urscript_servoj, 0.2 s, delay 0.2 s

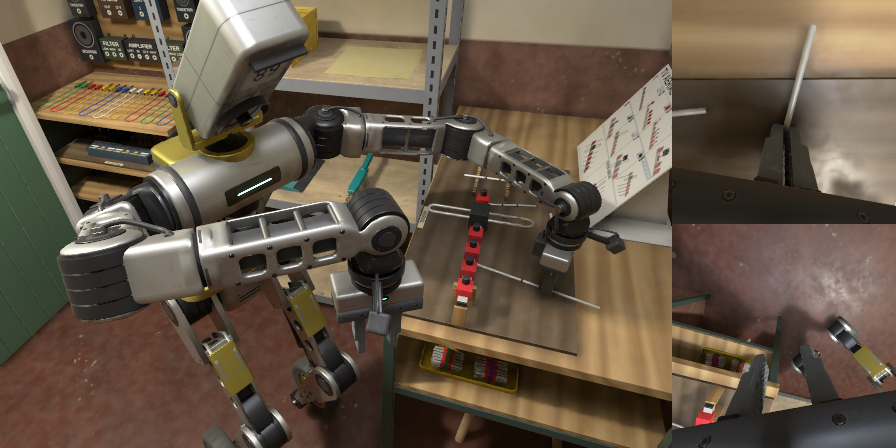R joints 116 19 -102 85 -65 89 96, 455 -50 1011, 0 0 -100, -54 -84 0, 35. L joints 78 53 -77 71 -97 91 30, 521 383 844, -1 -1 -100, 23 -97 0, 4. Torso joints 336. Base. Camera 743 -359 1547, -60 52 -61, 68 73 -5
servoj([2.0329, 0.3274, -1.7847, 1.4847, -1.1331, 1.5569, 1.6744]) # right
rq_move(175) # right
servoj([1.3594, 0.9251, -1.3484, 1.2309, -1.7009, 1.5832, 0.5278]) # left
rq_move(245) # left
set_torso([0.336])
set_base([0.000, 0.000, 0.0000])

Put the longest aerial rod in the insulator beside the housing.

servoj([1.3924, 0.8743, -1.3458, 1.1190, -1.7083, 1.6022, 0.4669]) # left
rq_move(255) # left
set_base([0.000, 0.000, 0.0002])
